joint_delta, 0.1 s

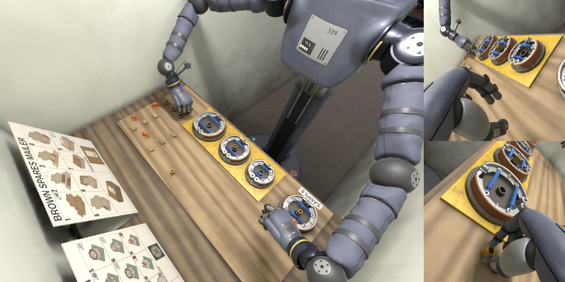R joints 56 66 -90 85 123 -52 -95, 431 -336 42, 0 0 -100, 0 100 0, 4, tips 15 33 125, 15 61 126, 6 43 74, -10 41 66, -21 39 60. L joints 55 33 -41 46 98 -103 -113, 565 272 144, 1 -24 -97, 44 87 -21, 31, tips 15 -24 124, 24 -70 125, 7 -70 126, -10 -40 66, -22 -39 60. Torso joints 788. Base. Camera 806 240 800, -39 -40 -83, -75 66 3

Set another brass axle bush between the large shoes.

R500500500500500500500496t502516494i503485494m500500498r500500498l500500498 L500500500500500500500499t500500500i500501500m500500500r500500499l500500500 B500500500
